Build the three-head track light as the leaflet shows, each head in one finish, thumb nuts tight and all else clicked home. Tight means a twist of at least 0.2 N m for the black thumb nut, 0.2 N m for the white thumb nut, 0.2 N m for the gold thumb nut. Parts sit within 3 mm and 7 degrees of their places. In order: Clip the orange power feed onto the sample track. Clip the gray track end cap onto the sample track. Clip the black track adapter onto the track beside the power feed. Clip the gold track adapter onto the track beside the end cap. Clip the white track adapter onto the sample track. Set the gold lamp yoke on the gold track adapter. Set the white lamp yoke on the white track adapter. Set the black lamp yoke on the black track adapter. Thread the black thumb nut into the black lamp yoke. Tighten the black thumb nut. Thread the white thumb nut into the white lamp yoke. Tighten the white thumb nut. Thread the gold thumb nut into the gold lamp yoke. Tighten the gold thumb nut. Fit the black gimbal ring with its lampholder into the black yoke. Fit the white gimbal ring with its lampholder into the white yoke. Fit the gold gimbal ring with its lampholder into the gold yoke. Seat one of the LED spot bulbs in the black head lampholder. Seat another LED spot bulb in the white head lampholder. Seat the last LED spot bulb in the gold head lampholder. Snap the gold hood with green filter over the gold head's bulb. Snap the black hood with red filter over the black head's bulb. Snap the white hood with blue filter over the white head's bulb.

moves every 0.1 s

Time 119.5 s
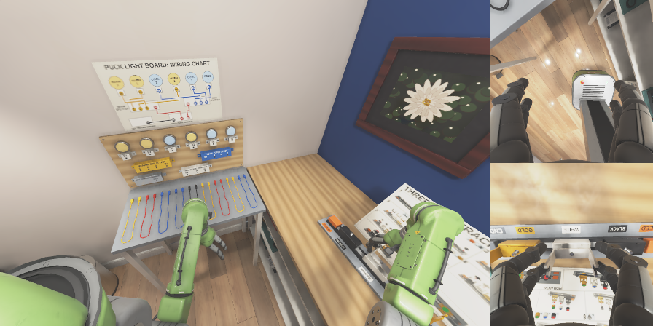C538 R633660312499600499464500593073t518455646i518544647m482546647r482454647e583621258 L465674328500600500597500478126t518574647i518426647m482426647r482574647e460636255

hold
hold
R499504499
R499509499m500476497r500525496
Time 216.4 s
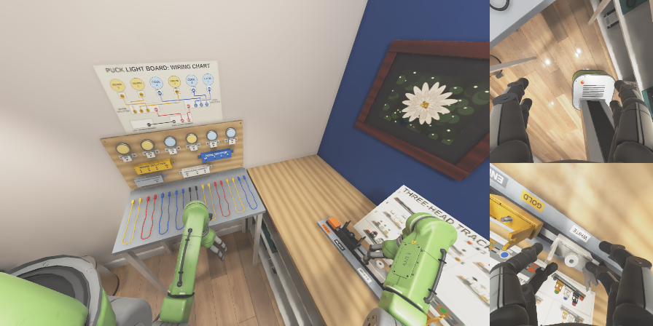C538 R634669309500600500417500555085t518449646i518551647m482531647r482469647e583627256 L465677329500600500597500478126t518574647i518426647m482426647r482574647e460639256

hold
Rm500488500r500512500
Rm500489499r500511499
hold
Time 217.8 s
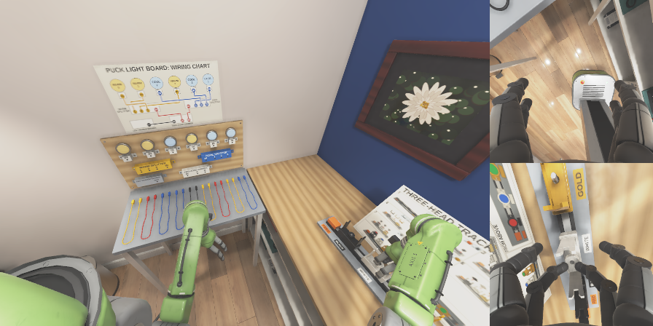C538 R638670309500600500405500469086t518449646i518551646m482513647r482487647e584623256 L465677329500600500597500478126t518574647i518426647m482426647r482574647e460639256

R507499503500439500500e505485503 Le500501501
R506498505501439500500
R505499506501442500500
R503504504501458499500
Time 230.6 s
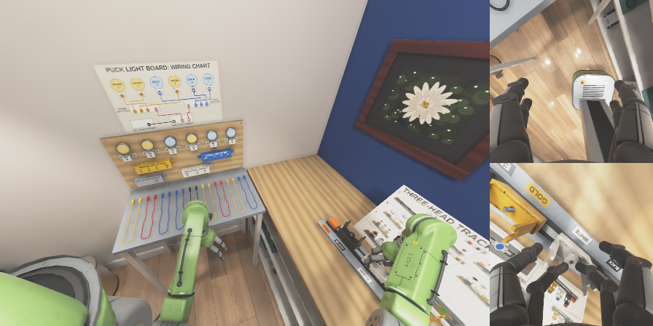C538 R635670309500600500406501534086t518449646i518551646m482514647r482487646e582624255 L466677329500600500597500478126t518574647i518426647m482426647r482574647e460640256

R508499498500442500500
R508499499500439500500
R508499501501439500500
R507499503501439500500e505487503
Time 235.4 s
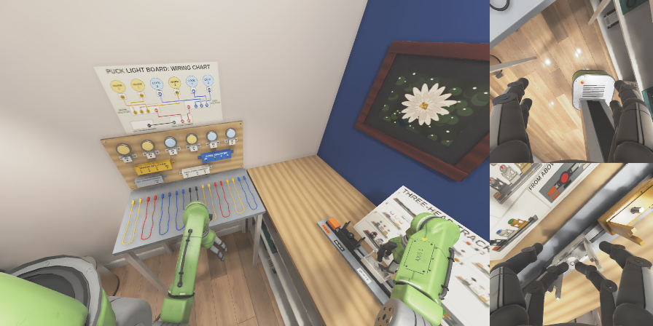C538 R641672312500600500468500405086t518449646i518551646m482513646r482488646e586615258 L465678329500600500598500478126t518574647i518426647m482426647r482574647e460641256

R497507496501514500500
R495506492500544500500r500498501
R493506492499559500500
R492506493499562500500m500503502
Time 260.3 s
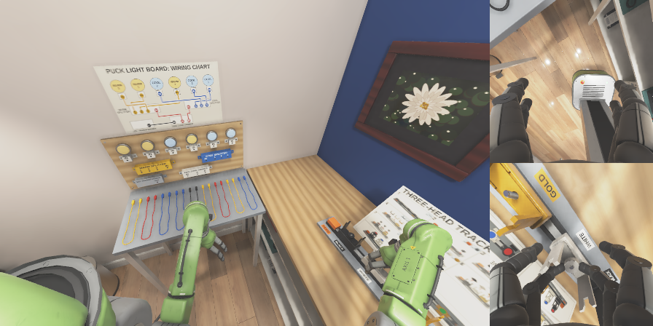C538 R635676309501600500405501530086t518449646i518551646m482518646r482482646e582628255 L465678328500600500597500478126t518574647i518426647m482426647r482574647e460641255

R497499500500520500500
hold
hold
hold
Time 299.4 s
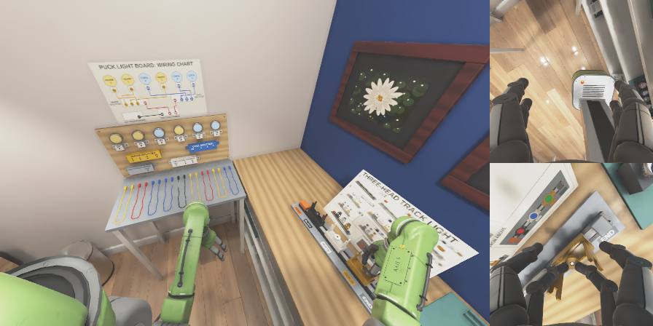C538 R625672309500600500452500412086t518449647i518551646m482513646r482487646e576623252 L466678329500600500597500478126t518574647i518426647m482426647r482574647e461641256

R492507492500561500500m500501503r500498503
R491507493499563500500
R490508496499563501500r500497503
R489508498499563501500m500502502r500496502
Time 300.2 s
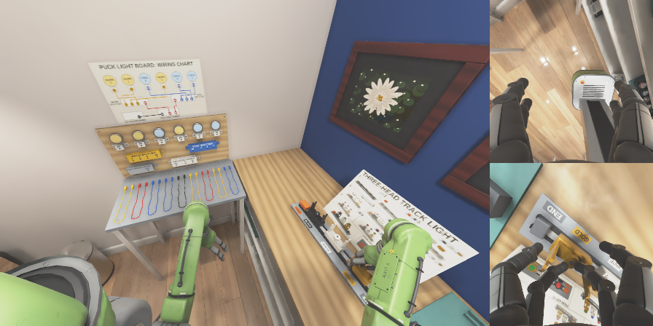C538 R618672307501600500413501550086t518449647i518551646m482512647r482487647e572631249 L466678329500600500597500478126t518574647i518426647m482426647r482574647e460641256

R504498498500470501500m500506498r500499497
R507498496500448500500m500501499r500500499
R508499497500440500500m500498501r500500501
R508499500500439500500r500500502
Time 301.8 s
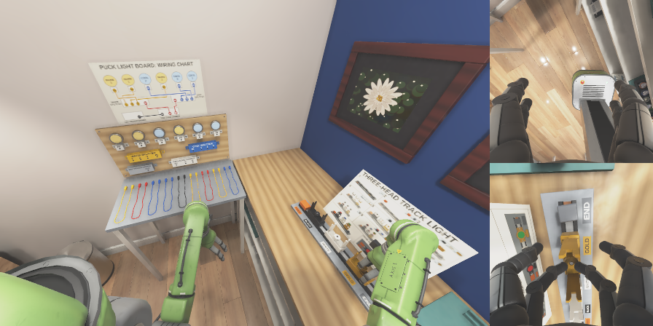C538 R622672307500600501402500481086t518449647i518551646m482512647r482486647e574629250 L466678329500600500597500478126t518574647i518426647m482426647r482574647e461641257

R490507500499563500500m500500502r500508498
R492505501498552501500
R495500501499534501500m500502499r500502499
R498498500499518501500m500504498r500504498
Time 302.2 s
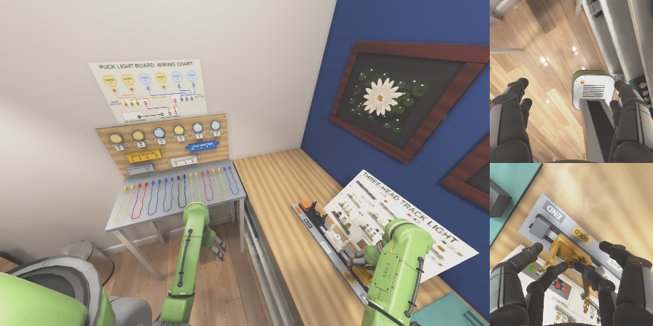C538 R618672307500600500413500550086t518449647i518551646m482511647r482487647e572632249 L466678329500600500597500478126t518574647i518426647m482426647r482574647e460641256

R499498500m500506498r500501499
Rm500502500r500499500
R498498498500501500500m500499501
hold
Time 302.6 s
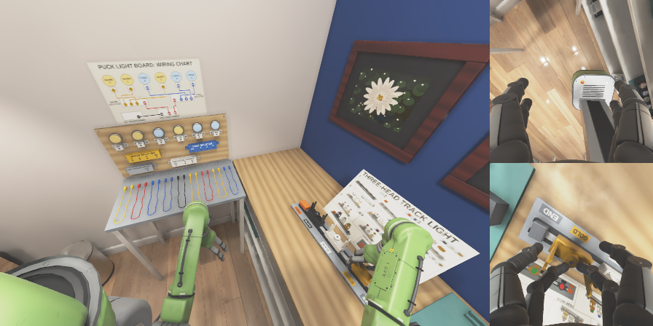C538 R618672307500600500417500555086t518449647i518551646m482515646r482488646e572632249 L466678329500600500597500478126t518574647i518426647m482426647r482574647e460641256

hold
R504500498500475500500
R507500497500450500500
R509500497500440500500
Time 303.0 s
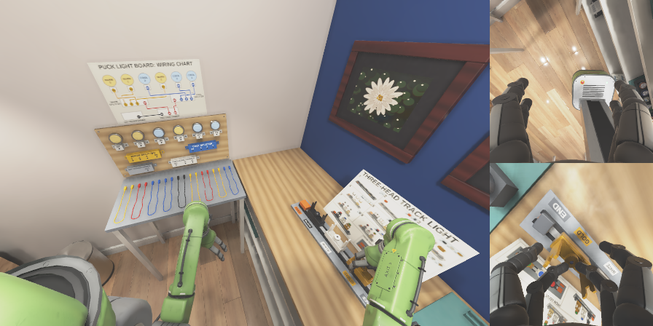C538 R619672306500600500403500524086t518449647i518551646m482513646r482488646e573630249 L466678329500600500597500478126t518574647i518426647m482426647r482574647e460641256

R509500499500440500500
R508499502501439499500
R507499503501439499500
R506499505500439500500
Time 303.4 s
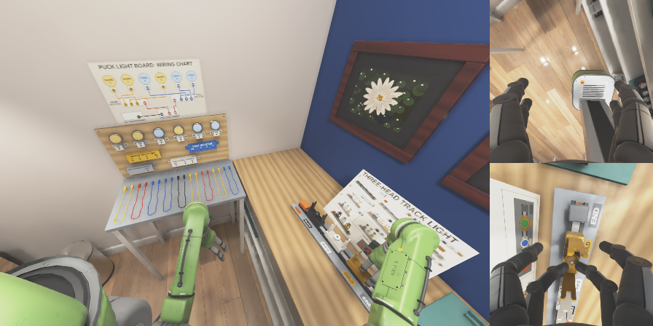C538 R623672307500600500420500440086t518449647i518551646m482513646r482488646e574626250 L466678329500600500597500478126t518574647i518426647m482426647r482574647e460641256

R505500506500442500500
R503504505501458499500
R501508501501480499500
R498507496500515500500r500499501
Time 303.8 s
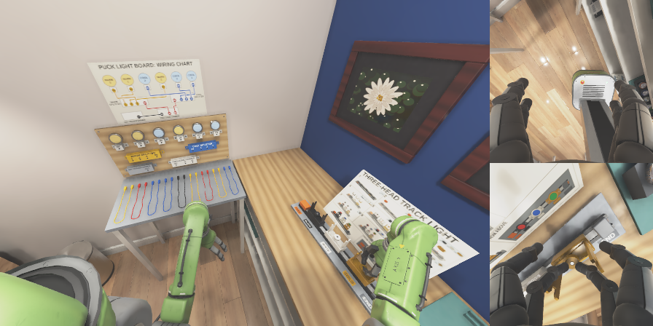C538 R625672310500600500469500405086t518449647i518551646m482514646r482488646e576623251 L466678329500600500597500478126t518574647i518426647m482426647r482574647e460641256

R496507492500544500500m500499501r500498501
R494507492500559500500m500499502r500498502
R492507493499562500500m500498502
R491507494499563501500m500497502r500498503
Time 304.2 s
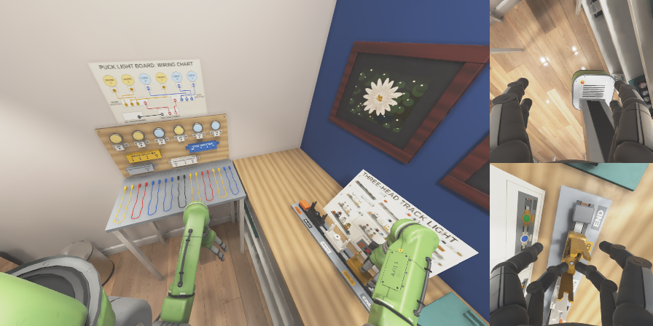C538 R623672308501600501414501450086t518449647i518551646m482513646r482487647e574627250 L466678329500600500597500478126t518574647i518426647m482426647r482574647e461641257

R491507496499563501500m500498502
R491508499499563501500
R491507501498560501500
R493503501498544501500
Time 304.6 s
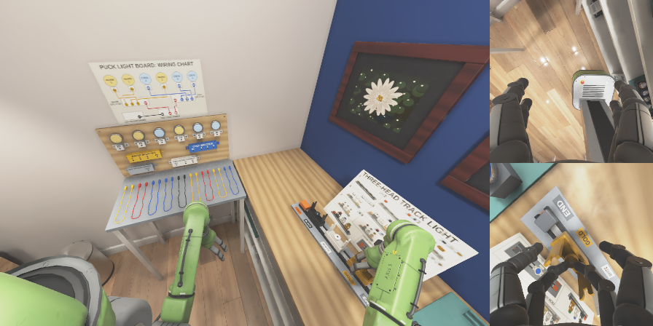C538 R619672307501600501406500534086t518449647i518551646m482511648r482487648e573632250 L466678329500600500597500478126t518574647i518426647m482426647r482574647e461641257

R497499500499522501500
R502499498499487501500m500504498r500500497
R506499496499457500500m500508498r500498497
R508499496500443500500m500503498r500500497
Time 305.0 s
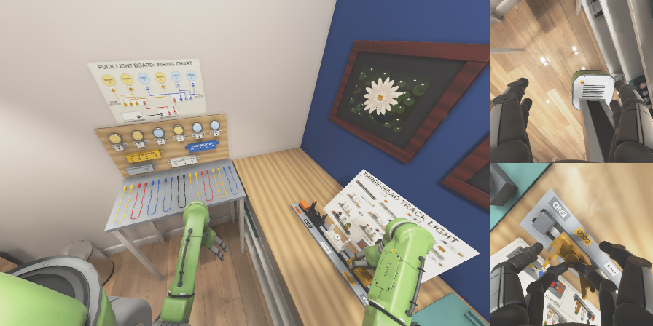C538 R619672306500600500403500524086t518449647i518551646m482514646r482487646e572630249 L465678328500600500597500478126t518574647i518426647m482426647r482574647e460641256

R508499498500440500500m500500501r500500501
R508499501500439500500m500498500
R507499504500438500500m500498500
R507499506500439500500
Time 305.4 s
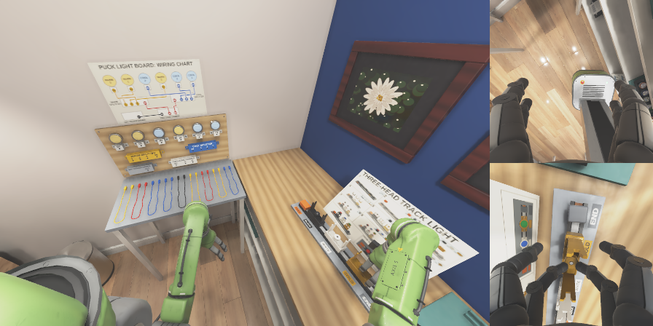C538 R623672307500600500420500440086t518449647i518551646m482514646r482487647e574626250 L466678329500600500597500478126t518574647i518426647m482426647r482574647e460641256

R505500506501442499500m500499500
R503504504501458500500
R500508501500480500500
R497507496500515500500
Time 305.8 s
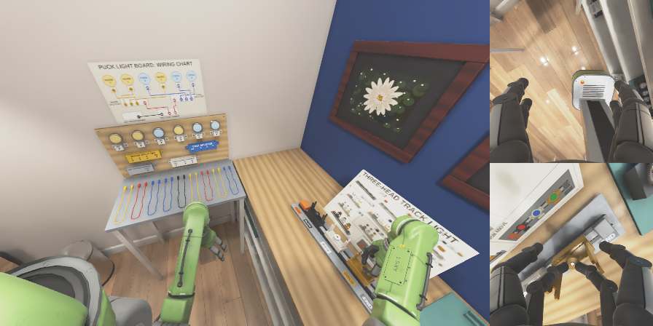C538 R625672310500600500469500405086t518449647i518551646m482513646r482487646e576623252 L466678329500600500597500478126t518574647i518426647m482426647r482574647e460641256

R495507492500544500500m500500501
R493507491499559500500r500499501
R492507492499563500500m500501502
R490507494499563500500m500502503r500499502
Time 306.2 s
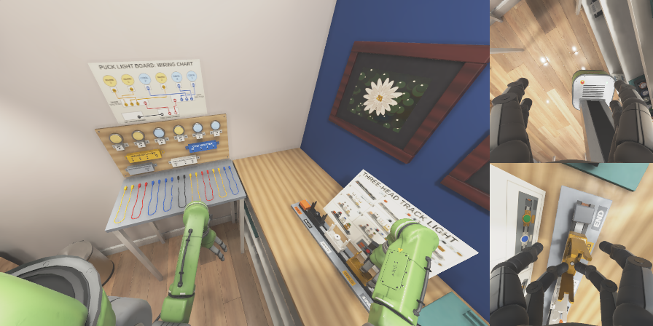C538 R623673308501600501413501450086t518449647i518551646m482512646r482487646e574627250 L466678329500600500597500478126t518574647i518426647m482426647r482574647e461641256

R490507496499563501500
R490507499499563501500m500503503r500498502
R490507501499560501500
R493503501499543501500
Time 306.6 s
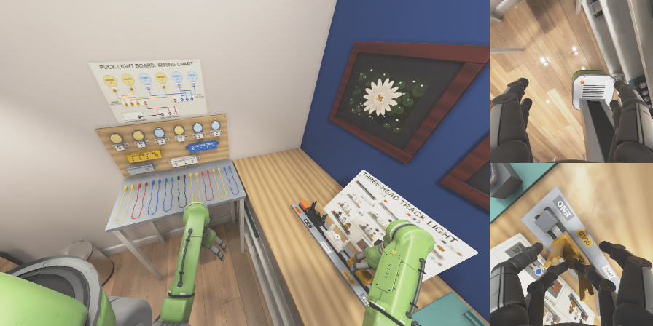C538 R619672307501600501406501534086t518449647i518551646m482511647r482487647e573632250 L466678329500600500597500478126t518574647i518426647m482426647r482574647e461641257

R496498501499521501500
R501498499499487501500m500503499r500500499
R506499497499458501500m500504498r500501498
R508499496499443500500m500505498
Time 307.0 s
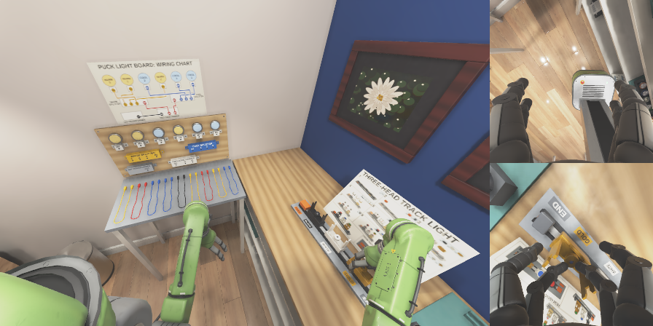C538 R619672306500600500403500524086t518449647i518551646m482514647r482487647e572630249 L465678328500600500597500478126t518574647i518426647m482426647r482574647e460641255

R508498498500439500500m500500499
R508499501500439500500m500498500
R508499503500439500500r500500501
R506499505501439500500m500498501
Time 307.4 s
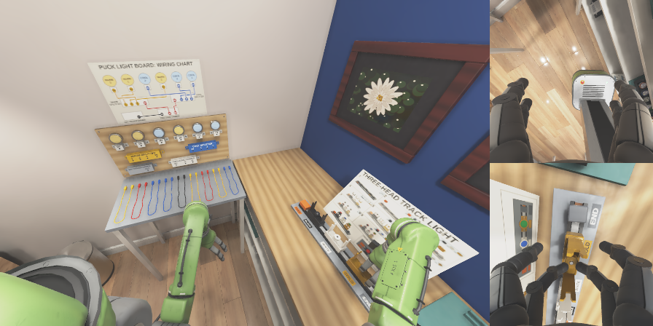C538 R623672307500600499420499440086t518449647i518551646m482514646r482487646e574626250 L466678329500600500597500478126t518574647i518426647m482426647r482574647e460641256

R505500506501442500500
R503505505501458499500
R500508502501480499500
R497508496500515500500r500499500
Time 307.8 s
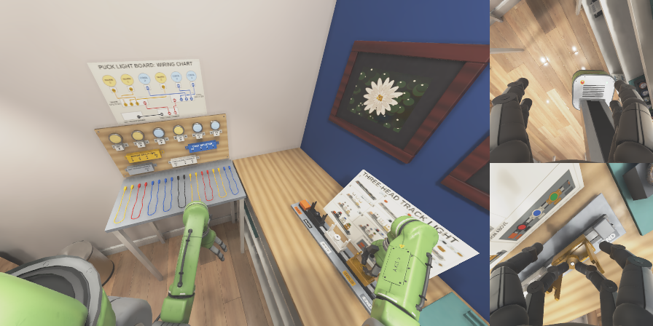C538 R625672310500600501469501405086t518449647i518551646m482513646r482488647e576623252 L466678329500600500597500478126t518574647i518426647m482426647r482574647e460641256

R495508492499544500500
R493507492499559500500r500499500
R492507493499562500500m500501501
R490507495500563501500m500502502r500499501
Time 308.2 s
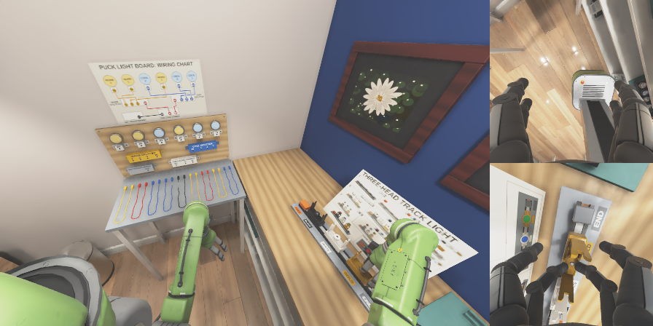C538 R623673308501600501414501450086t518449647i518551646m482513646r482487646e574627250 L466678329500600500597500478126t518574647i518426647m482426647r482574647e461641257

R490507497499563501500
R489507499499563501500
R490506501499560501500
R493502502499544501500
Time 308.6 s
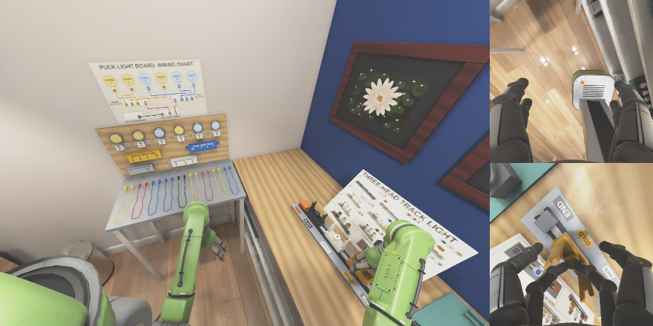C538 R619673307501600501406500534086t518449647i518551646m482512646r482486646e573632249 L466678329500600500597500478126t518574647i518426647m482426647r482574647e461641257

R496497501499526501500m500502501r500501501
R498497501499512501500m500503501
Rm500502500r500502500
Rm500500499r500501499
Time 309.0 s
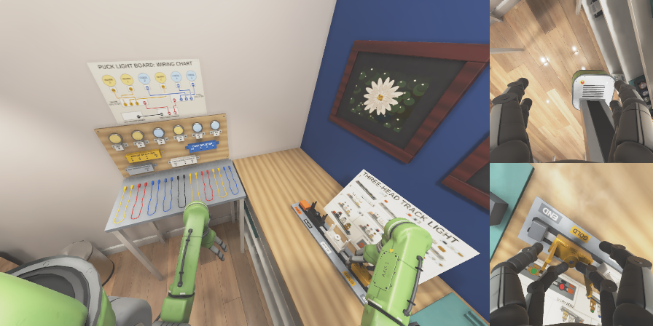C538 R618672307500600500417500555086t518449647i518551646m482514647r482487647e572632249 L465678328500600500597500478126t518574647i518426647m482426647r482574647e460641256

hold
R499499498m500499500r500499500
hold
R502500498500487500500
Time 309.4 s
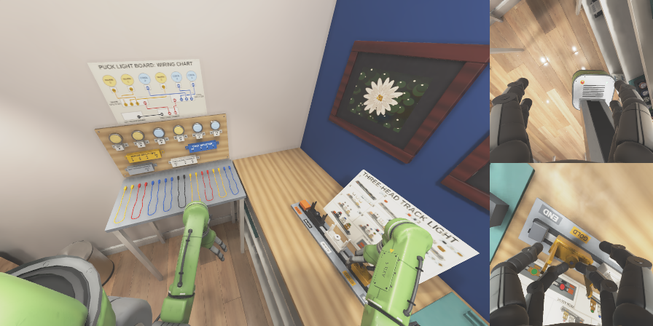C538 R618672307500600500417500555086t518449647i518551646m482513647r482487647e573632249 L466678329500600500597500478126t518574647i518426647m482426647r482574647e460641256

R505500497500463500500
R507499497500445499500
R508499498500440499500
R508499500500439500500
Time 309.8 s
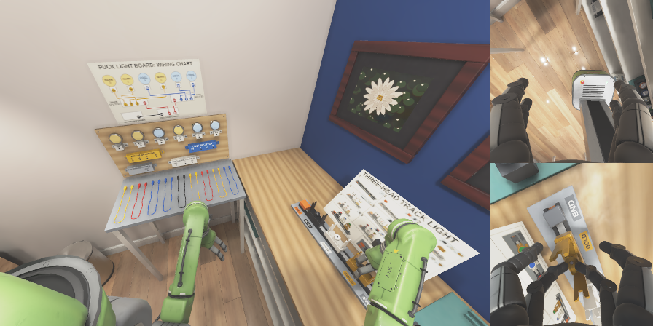C538 R620672306500600500400500491086t518449647i518551646m482513647r482487647e573629249 L466678329500600500597500478126t518574647i518426647m482426647r482574647e460641256

R508499503500439500500
R508499505501439500500
R507499506501439500500
R504502505501449499500
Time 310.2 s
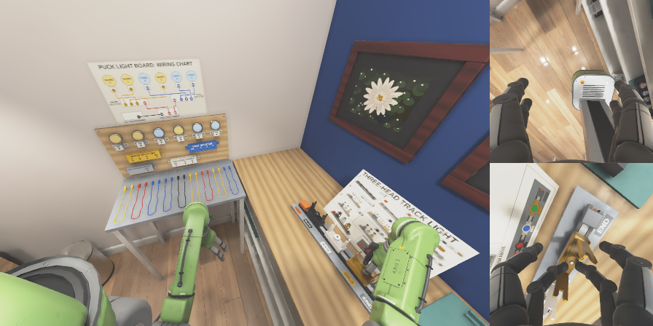C538 R624672308499600500445500417086t518449647i518551646m482513647r482487647e575624251 L466678329500600500597500478126t518574647i518426647m482426647r482574647e460641256

R501507503500468499500
R499508499500497500500
R497508494500531500500
R494507491500554500500
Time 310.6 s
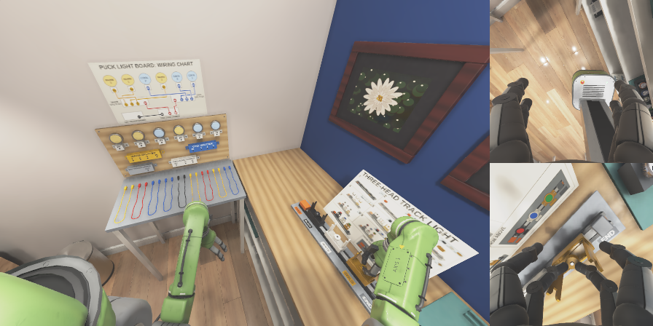C538 R625673309500600501452501412086t518449647i518551646m482513646r482487646e576625252 L466678329500600500597500478126t518574647i518426647m482426647r482574647e461641256

R492507492499562500500
R491507494499563501500m500500501
R490507496499563501500m500500502r500500501
R489507498499563501500
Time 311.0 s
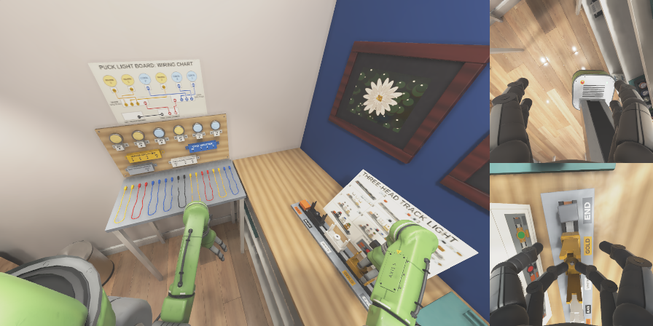C538 R622673307500600501402501481086t518449647i518551646m482513646r482487646e574629250 L466678329500600500597500478126t518574647i518426647m482426647r482574647e461641257

R489507500499563501500
R491504501499552501500
R495500501498534501500
R499498500498505501500m500502500r500501500
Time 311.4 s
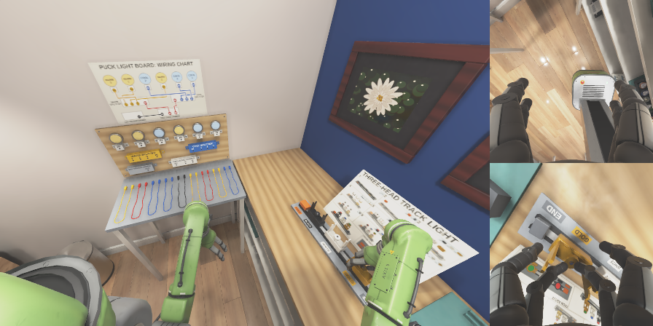C538 R618672307501600500413500550086t518449647i518551646m482512647r482486647e572633249 L466678329500600500597500478126t518574647i518426647m482426647r482574647e460641256

R504498498499471500500m500503499r500502499
R507498496500448500500m500503498r500501499
R508498497500440500500m500501500
R508499499500439500500r500499500
